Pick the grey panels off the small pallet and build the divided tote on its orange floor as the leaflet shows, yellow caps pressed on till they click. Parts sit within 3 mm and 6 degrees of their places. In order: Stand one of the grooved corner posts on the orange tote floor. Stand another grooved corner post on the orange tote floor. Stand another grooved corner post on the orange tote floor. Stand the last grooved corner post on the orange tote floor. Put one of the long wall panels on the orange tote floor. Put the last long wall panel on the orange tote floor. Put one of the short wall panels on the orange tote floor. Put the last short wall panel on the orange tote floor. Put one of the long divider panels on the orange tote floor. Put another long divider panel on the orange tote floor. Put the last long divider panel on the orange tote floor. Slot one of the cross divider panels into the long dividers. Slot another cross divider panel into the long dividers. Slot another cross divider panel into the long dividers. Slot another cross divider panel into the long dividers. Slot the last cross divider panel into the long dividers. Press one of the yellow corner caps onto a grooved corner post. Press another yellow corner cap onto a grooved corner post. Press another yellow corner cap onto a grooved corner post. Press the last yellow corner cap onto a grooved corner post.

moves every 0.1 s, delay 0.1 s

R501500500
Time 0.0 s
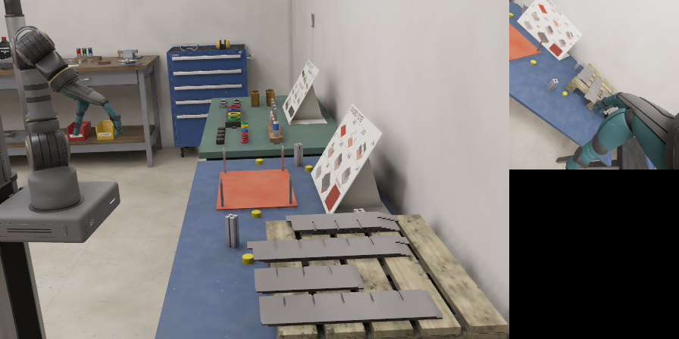C519 R412575536500600500600500491081t513490603i520589604m505590605e351537605

hold
Ri501500500
Rm501500500
Ri502500500m502500500
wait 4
R502500500500499500500i500499500
R509500504500496500500t500506501i500491501m500494500
R519501510500491500500t500511501i500486501m500488500
R534504518500484500500t500512501i500486501m500488500
R547508525500478500500t500512500i500488500m500488500
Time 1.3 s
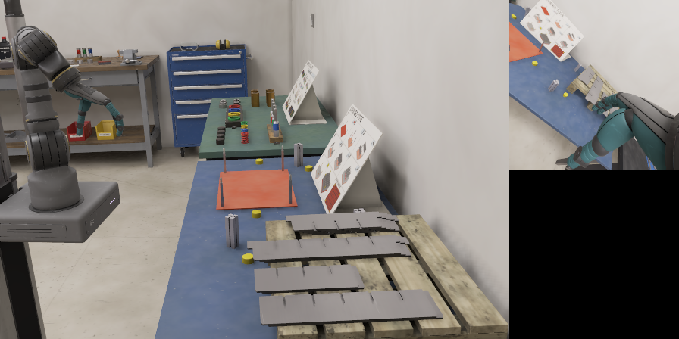C519 R414575538500600500600500495075t513495604i520580605m505584605e352537604

R557514531500474500500t500511500i500496500m500489500
R562521534500472500500t500505500i500497500m500495500
R562530535500471500500t500501500i500500499
R560537534500472500500t500508500i500495500m500497500
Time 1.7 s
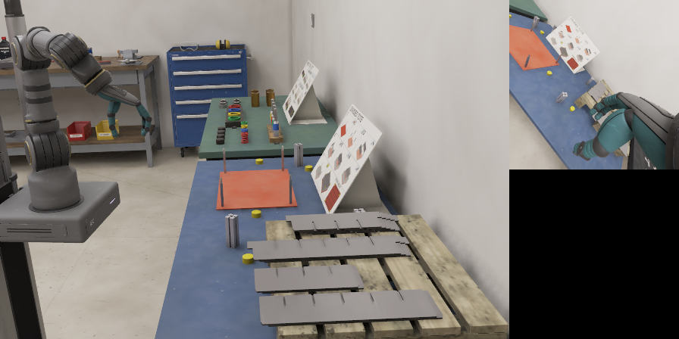C519 R433580548500600500597500525050t513508605i520570606m505571605e358536596

R557544532500473500500t500501500i500498500m500498500
R554549530501474499500t500507499i500496500m500496499
R552553529501476499500t500499500i500501500m500499500
R549556527500477499500
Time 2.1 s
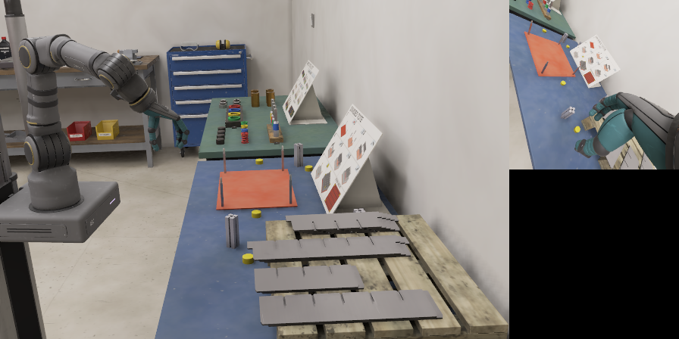C519 R451594558499600500585501553042t513512604i520567605m505568605e370539585

R546559526500478499500
R544561525500479499500
R543562524500480499500t500499500
R541563523500481500500
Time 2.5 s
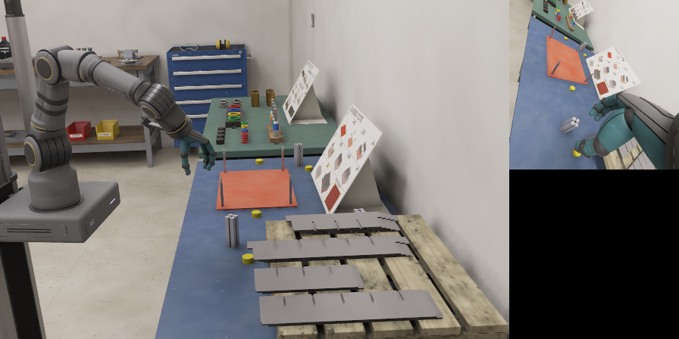C519 R465610566500600500571500570045t513511605i520568605m505568605e381544578

R538560521500482499500
R534556519500484499500
R527545514500488499500
R520533510499491499500
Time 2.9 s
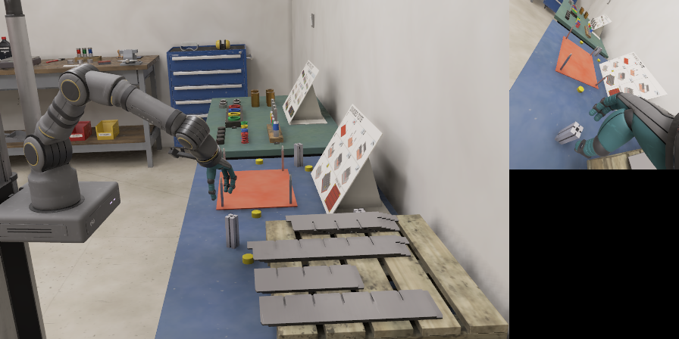C519 R479632574500600500553500585046t513510605i520568605m505568605e399559571

R511519506
hold
hold
R500500500500500500500
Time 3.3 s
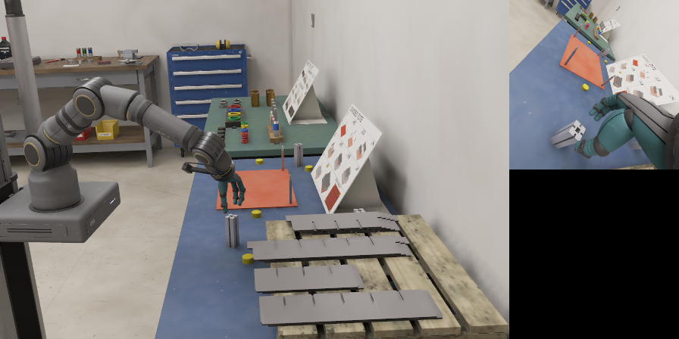C519 R483638576500600500548500588046t513510605i520568605m505568605e403563571

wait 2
R500506500
R499512501
R499519502
R499522502
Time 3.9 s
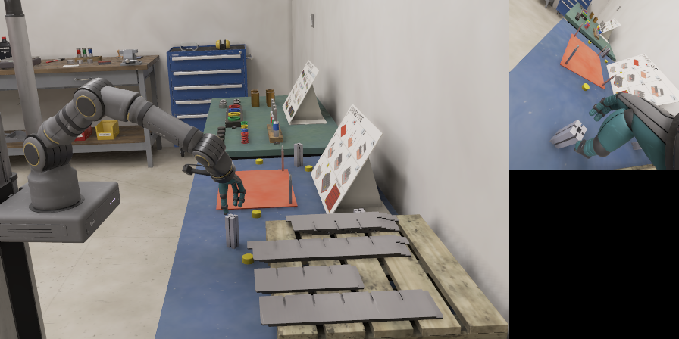C519 R483640576500600500548500588046t513510605i520568605m505568605e403563571

R500524501
R500524500
R500522500
R499519500
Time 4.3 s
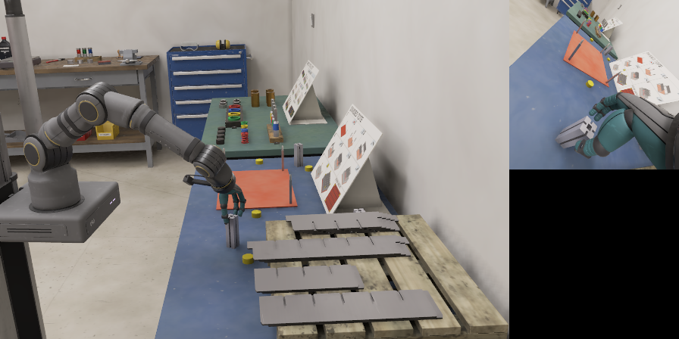C519 R482647576500600500548500588046t513510605i520568605m505568605e404566570

R499512500
hold
hold
Rt500503500i500497500m500497500
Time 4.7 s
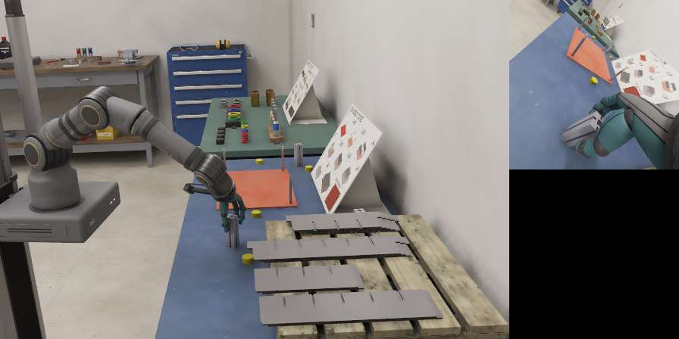C519 R482652576500600500548500588046t513510605i520568605m505568605e406568569

Rt500508500i500492500m500491500
Rt500512500i500488500m500488500
Rt500512500i500488500m500488500
Rt500502500i500499500m500499500
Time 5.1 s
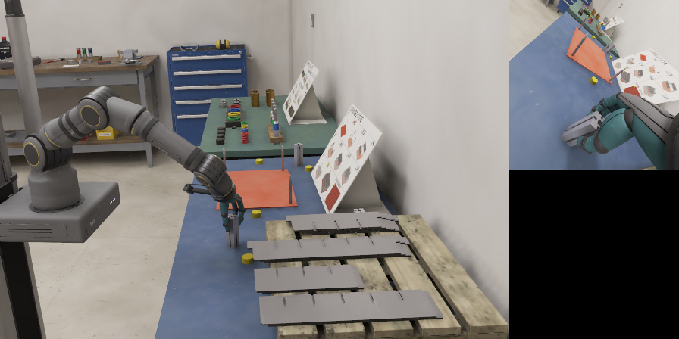C519 R482652576500600500548500588028t513518605i520559605m505559605e406568569

Rt500505499i500498499m500498499
Rt501510497i499496499m500496498
Rt501513496i499494498m500493497
Rt501511497m500494498
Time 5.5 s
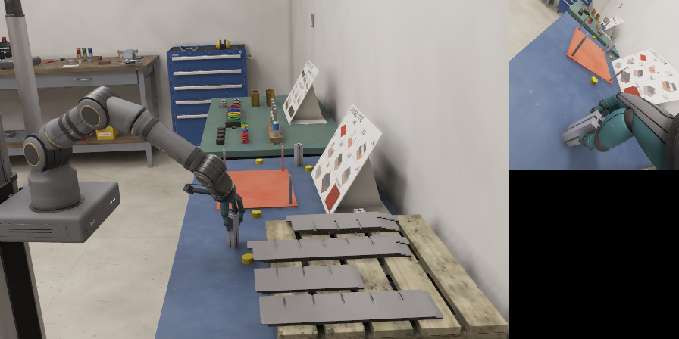C519 R482652576500600500548500588022t513523604i520557605m505557605e406568569

Rt501512497i500493498m500492498
hold
hold
hold
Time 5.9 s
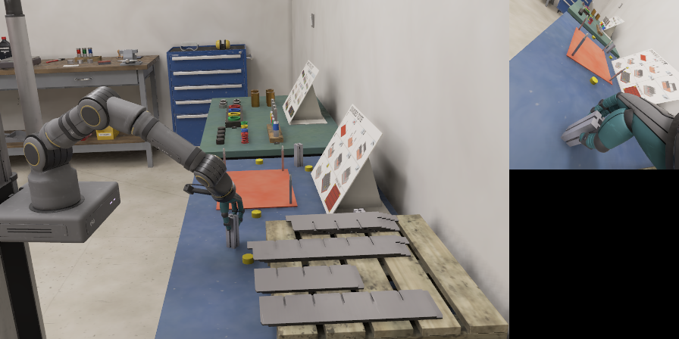C519 R482652576500600500548500588021t513522604i520556605m506556605e406568569

R500491500
R500481500
R500467500
R500456500
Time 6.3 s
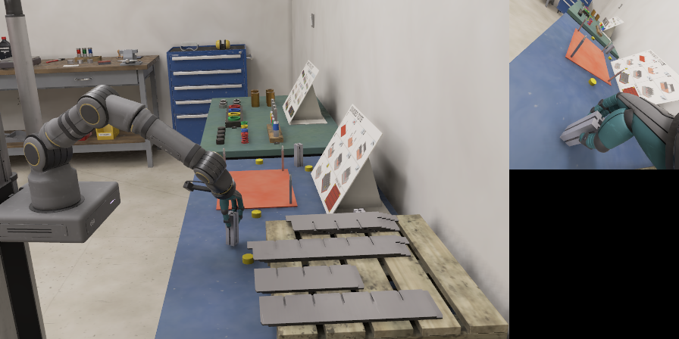C519 R482649576500600500548500588021t513522604i520556605m506556605e405567569

R500450500
R500450499
R500457499
R500467499
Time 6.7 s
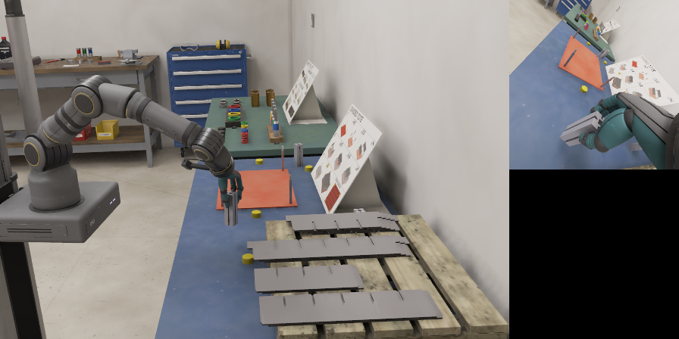C519 R482634576500600500548500588021t513522604i520556605m506556605e402562571

R500480500
hold
hold
hold
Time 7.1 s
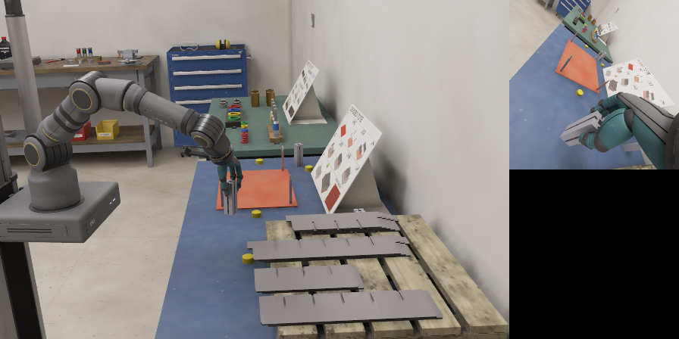C519 R482627576500600500548500588021t513522604i520556605m506556605e400559572

hold
B501504505
B505516519
B509530535
B511539544
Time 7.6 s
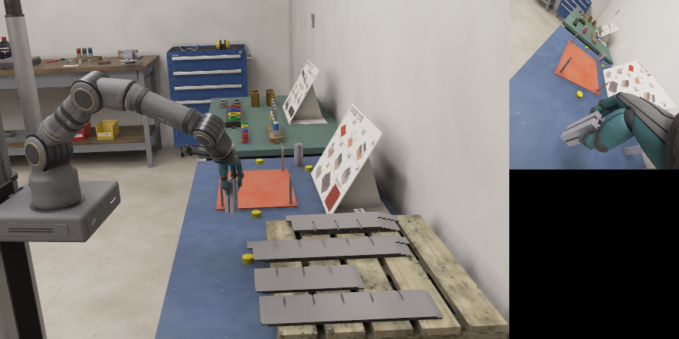C519 R484627585500600500545500589021t513522604i520556605m506556605e404559581

B511537542
B508524529
hold
hold
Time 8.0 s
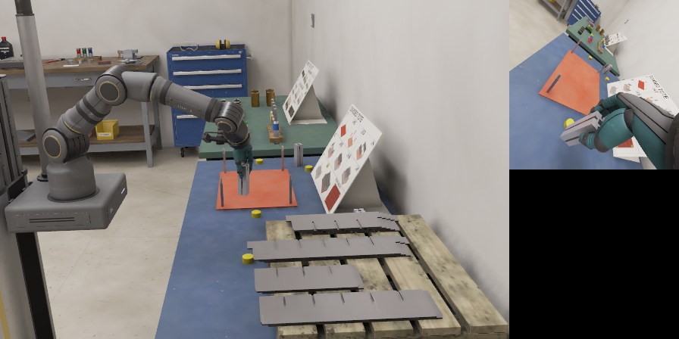C519 R490627613500600499536501593021t513522604i520556605m506556605e409559597

hold
hold
hold
hold
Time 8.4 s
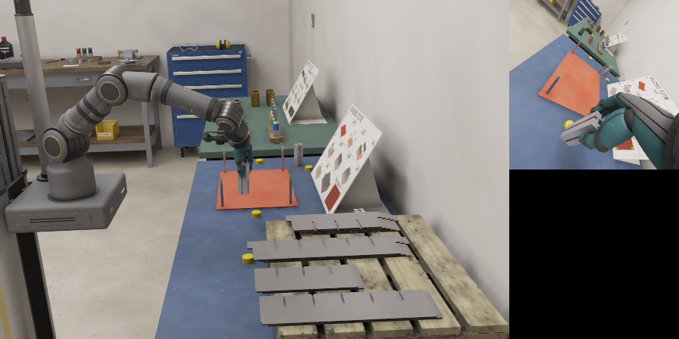C519 R490627612500600500535500594021t513522604i520556605m506556605e409559597

hold
R498498509500499500500
R495498520500498500500
R492496537500496500500
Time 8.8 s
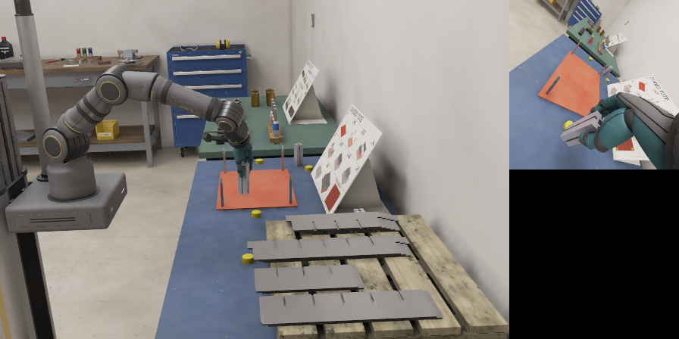C519 R489627614500600500535500594021t513522604i520556605m506556605e409559598

R489495551500495500500
R487493563500494500500
R485493570500493500500
R484493573500493500500
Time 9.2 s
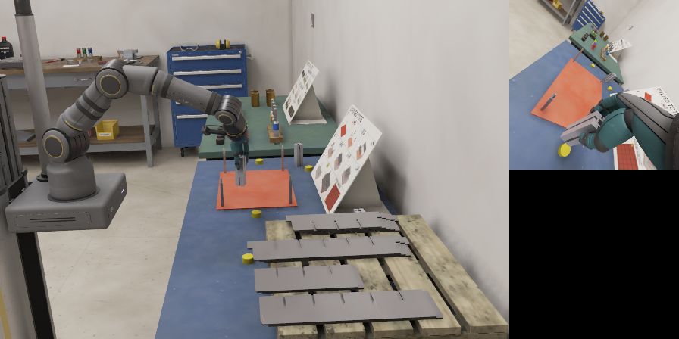C519 R486626633500600499529501596021t513522604i520556605m506556605e407555604

R483493574500493500500
R483493575501493500500
R483493575501493500500
R483494575501493500500
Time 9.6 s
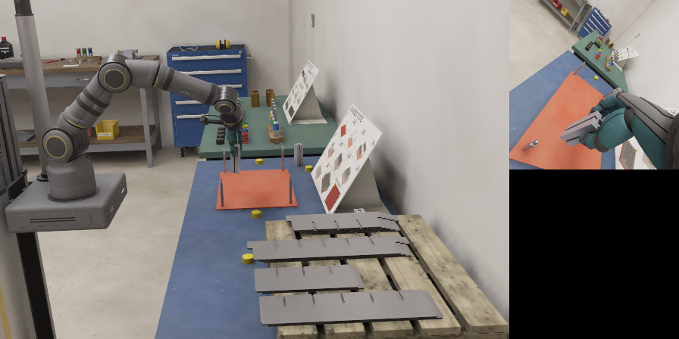C519 R481624654500600500522500598021t513522604i520556605m506556605e406553610

R484494575500494500500
R483494575500494500500
R484494575500494500500
R483494575501493500500
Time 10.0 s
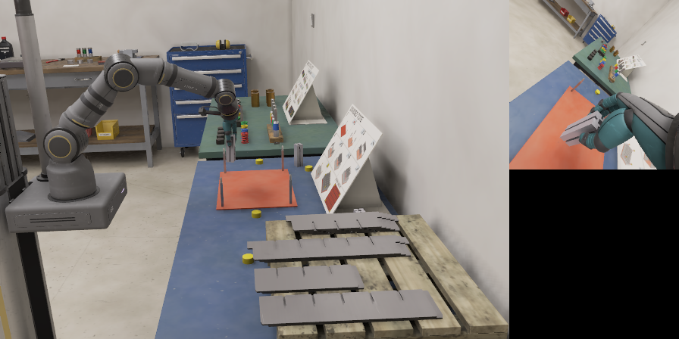C519 R476622679500600499515501599021t513522604i520556605m506556605e407554618

R483495574501493500500
R483496575501493500500
R484497574501493499500
R485499570501493499500
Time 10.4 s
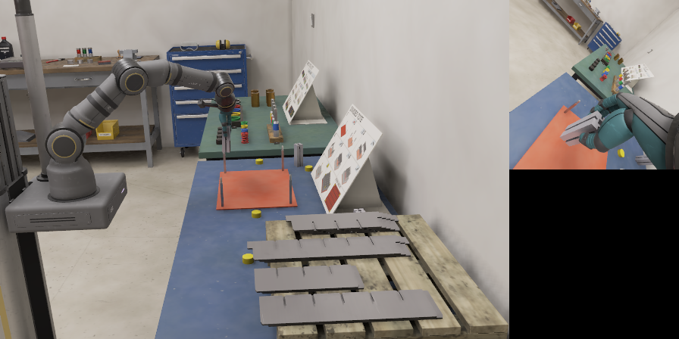C519 R471621703499600500507500600021t513522604i520556605m506556605e410559630

R486501563500492499500
R489504548500492500500
R492506534500493500500
R495505518501495500500
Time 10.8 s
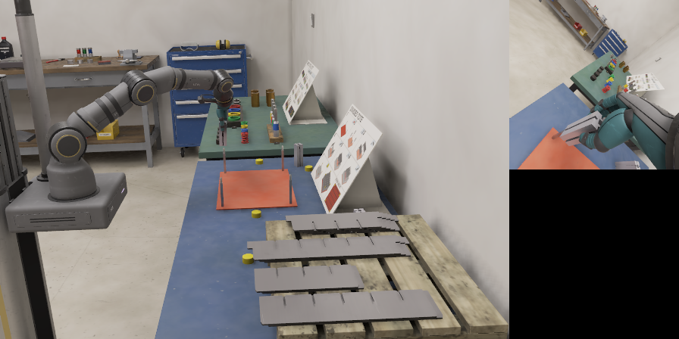C519 R466622723500600499498501600021t513522604i520556605m506556605e412569643

R497502508
hold
R500499500
Rm499492497
hold
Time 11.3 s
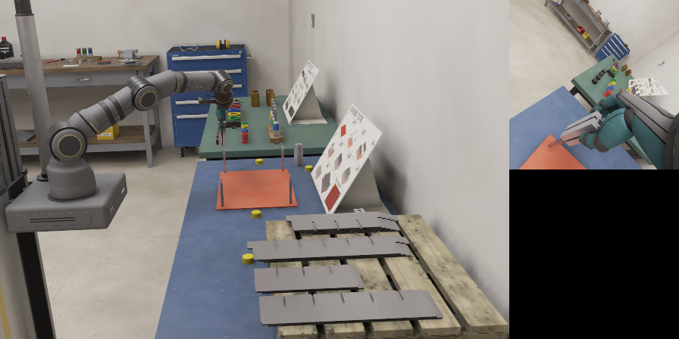C519 R466623726500600500495500600021t513522604i520556605m506556605e412574647

hold
hold
hold
R500498499
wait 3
R501502498500500499500
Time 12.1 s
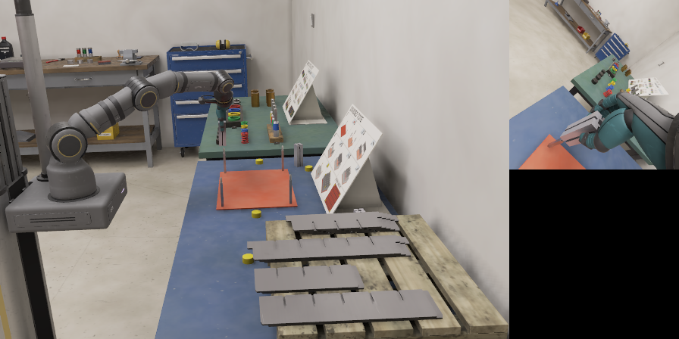C519 R466623726500600500495500600021t513522604i520556605m505556605e412574647

R502505498499501498500
R502508498
R501508499
R500509499i499495500
